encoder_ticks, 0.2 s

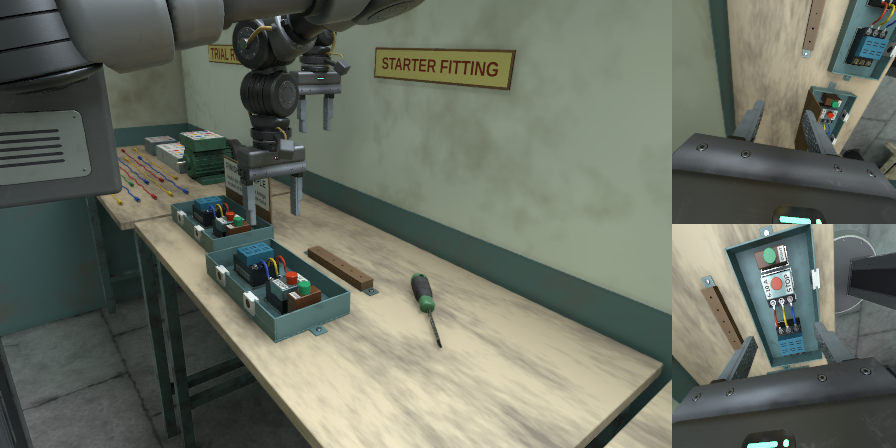R joints 102 2 -108 118 -69 3 110, 389 -30 992, 0 0 -100, -100 -7 0, 80. L joints 115 16 -119 82 -71 27 65, 594 180 1102, 0 0 -100, -100 0 0, 54. Torso joints 805. Camera 73 -736 1272, 50 78 -36, 85 -53 2
3208,2069,820,3385,1261,2079,3302,80,3357,2228,689,2986,1238,2350,2783,54,805

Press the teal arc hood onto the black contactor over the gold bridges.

done
